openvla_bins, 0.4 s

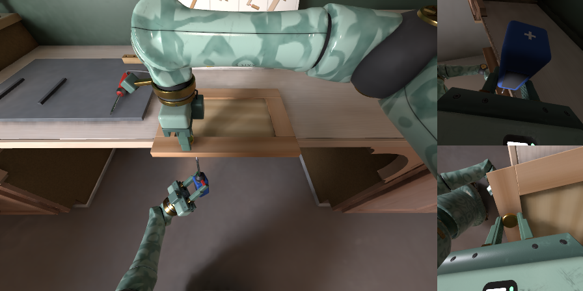R -73 -15 383, -1 60 80, 0 -80 60, 31. L -59 119 552, 73 -66 -18, -50 -69 52, 42. Base. Head 0 53. Camera 1101, 0 -60 -80

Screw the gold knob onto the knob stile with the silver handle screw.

128 130 131 128 128 128 0 119 120 124 128 128 128 73 128 128 128 128 128
